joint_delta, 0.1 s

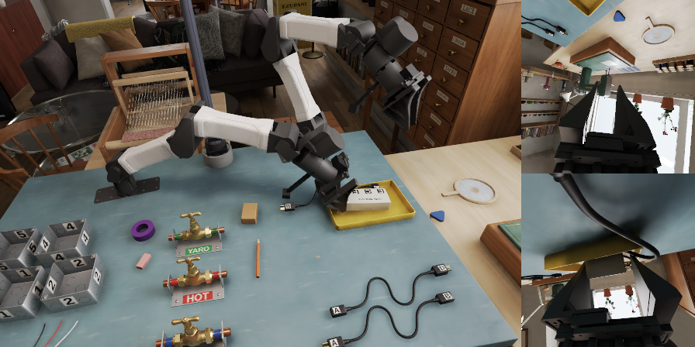R joints 63 66 34 37 79 -10, 331 290 806, 13 69 -71, -98 21 2, 70. L joints -35 -28 118 40 88 -2, 310 466 993, 66 41 -63, -53 85 0, 33. Camera 906 -16 1432, -76 13 -63, 23 97 -8

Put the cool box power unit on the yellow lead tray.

R500423551525495496500
